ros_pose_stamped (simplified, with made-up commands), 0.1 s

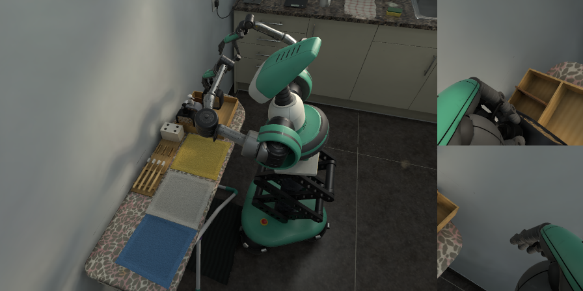R 463 -473 1004, 0 0 -100, 100 1 0, 96, tips 15 -12 123, 21 105 125, 3 106 126, -13 107 122, -28 103 103. L 472 -193 977, 1 3 -100, -89 46 0, 20, tips 16 -29 124, 22 -59 125, 3 -69 125, -12 -63 122, -27 -62 109. Base. Camera 49 923 1903, 23 -61 -76, -95 -30 -5
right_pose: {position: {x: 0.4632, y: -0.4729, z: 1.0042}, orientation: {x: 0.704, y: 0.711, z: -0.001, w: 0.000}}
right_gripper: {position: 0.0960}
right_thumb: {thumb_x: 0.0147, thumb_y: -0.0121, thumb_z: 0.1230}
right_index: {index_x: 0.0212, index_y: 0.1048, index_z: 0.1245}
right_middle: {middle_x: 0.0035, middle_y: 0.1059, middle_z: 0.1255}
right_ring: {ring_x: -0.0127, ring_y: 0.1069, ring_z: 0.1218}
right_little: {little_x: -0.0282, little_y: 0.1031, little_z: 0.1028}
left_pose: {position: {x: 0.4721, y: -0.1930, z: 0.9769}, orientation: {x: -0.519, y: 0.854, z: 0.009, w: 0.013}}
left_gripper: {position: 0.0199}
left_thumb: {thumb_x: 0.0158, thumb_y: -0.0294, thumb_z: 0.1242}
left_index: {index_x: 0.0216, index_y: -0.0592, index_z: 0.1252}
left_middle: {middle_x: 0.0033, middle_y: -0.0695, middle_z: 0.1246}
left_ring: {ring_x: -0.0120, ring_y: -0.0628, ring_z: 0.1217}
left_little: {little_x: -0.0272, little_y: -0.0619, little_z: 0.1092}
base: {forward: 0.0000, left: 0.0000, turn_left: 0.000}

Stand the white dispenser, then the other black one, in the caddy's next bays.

right_pose: {position: {x: 0.4630, y: -0.4729, z: 1.0050}, orientation: {x: 0.703, y: 0.711, z: 0.000, w: 0.001}}
right_thumb: {thumb_x: 0.0147, thumb_y: -0.0121, thumb_z: 0.1232}
right_index: {index_x: 0.0211, index_y: 0.1058, index_z: 0.1244}
right_middle: {middle_x: 0.0035, middle_y: 0.1062, middle_z: 0.1255}
right_ring: {ring_x: -0.0127, ring_y: 0.1068, ring_z: 0.1218}
right_little: {little_x: -0.0282, little_y: 0.1041, little_z: 0.1018}
left_pose: {position: {x: 0.4831, y: -0.2204, z: 0.9775}, orientation: {x: -0.520, y: 0.854, z: 0.005, w: 0.014}}
left_gripper: {position: 0.0050}
left_thumb: {thumb_x: 0.0149, thumb_y: -0.0564, thumb_z: 0.1142}
left_index: {index_x: 0.0206, index_y: -0.0484, index_z: 0.1213}
left_middle: {middle_x: 0.0045, middle_y: -0.0578, middle_z: 0.1199}
left_ring: {ring_x: -0.0111, ring_y: -0.0571, ring_z: 0.1199}
base: {forward: 0.0001, left: -0.0002, turn_left: 0.000}
